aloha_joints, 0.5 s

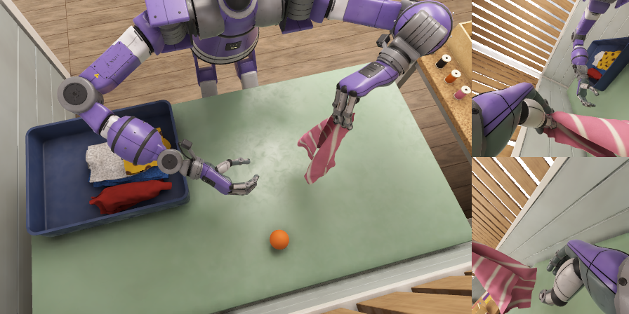R joints 101 64 -95 111 4 14 150, 493 -63 201, -18 95 -24, 98 18 0, 38, tips 15 20 124, 21 73 125, 4 74 125, -13 73 122. L joints 118 62 -53 108 115 -63 -44, 496 141 415, 50 -27 -82, -1 95 -32, 0, tips 16 -46 125, 22 -55 127, 3 -47 126, -13 -47 122. Torso joints 405. Base. Camera 766 -178 1040, -36 10 -93, 24 97 1
[2.054, 1.081, -0.931, 1.891, 2.006, -1.101, -0.764, 0.00, 0.016, -0.046, 0.125, 0.022, -0.055, 0.127, 0.003, -0.047, 0.126, -0.013, -0.047, 0.122, 1.771, 1.124, -1.656, 1.943, 0.065, 0.241, 2.623, 0.39, 0.015, 0.020, 0.124, 0.021, 0.073, 0.125, 0.004, 0.074, 0.125, -0.013, 0.073, 0.122, 0.405, 0.000, 0.000, 0.000]

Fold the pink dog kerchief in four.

[1.984, 1.070, -0.906, 1.801, 2.194, -1.106, -0.797, 0.00, 0.018, -0.073, 0.113, 0.019, -0.038, 0.120, 0.005, -0.040, 0.121, -0.013, -0.047, 0.122, 1.767, 1.122, -1.655, 1.940, 0.066, 0.242, 2.621, 0.39, 0.015, 0.020, 0.124, 0.021, 0.073, 0.125, 0.004, 0.073, 0.125, -0.013, 0.073, 0.122, 0.406, 0.000, 0.000, 0.000]
